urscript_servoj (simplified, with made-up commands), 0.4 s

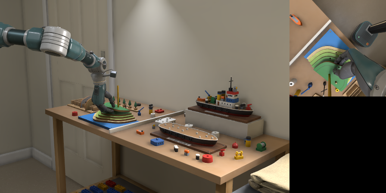R joints 78 73 -101 91 82 -59 -155, 529 -430 868, 72 -5 -69, -69 5 -72, 9, tips 15 33 125, 24 59 127, 5 56 127, -10 43 56, -22 42 51. Torso joints 729. Base. Camera -659 -1551 1279, 77 60 -21, 61 -79 0
servoj([1.3686, 1.2817, -1.7620, 1.5950, 1.4241, -1.0361, -2.7099])
rq_move(231)
set_thumb([0.015, 0.033, 0.125])
set_index([0.024, 0.059, 0.127])
set_middle([0.005, 0.056, 0.127])
set_ring([-0.010, 0.043, 0.056])
set_little([-0.022, 0.042, 0.051])
set_torso([0.729])
set_base([0.000, 0.000, 0.0000])

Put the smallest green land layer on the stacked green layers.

servoj([1.3792, 1.2968, -1.7571, 1.6212, 1.4385, -1.0936, -2.7093])
rq_move(157)
set_thumb([0.015, 0.018, 0.125])
set_index([0.023, 0.074, 0.125])
set_middle([0.006, 0.075, 0.124])
set_ring([-0.010, 0.041, 0.062])
set_little([-0.021, 0.040, 0.056])
